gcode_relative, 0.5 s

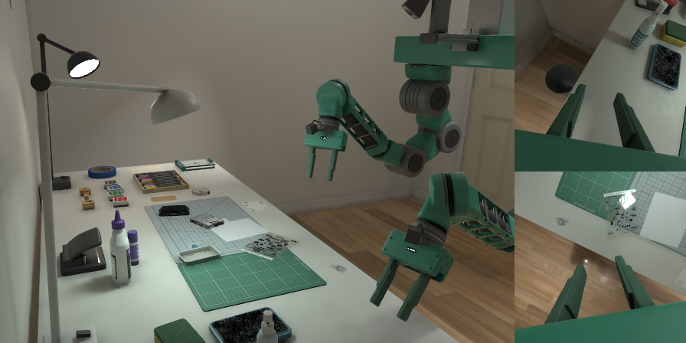R 426 -152 928, 26 22 -94, 64 -77 0, 48. L 583 358 843, 62 16 -77, 25 -97 0, 48. Base. Camera 1086 923 1298, -38 -88 -27, -92 39 2

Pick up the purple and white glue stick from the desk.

M100 (base) 44.8 -96.2 -2.1
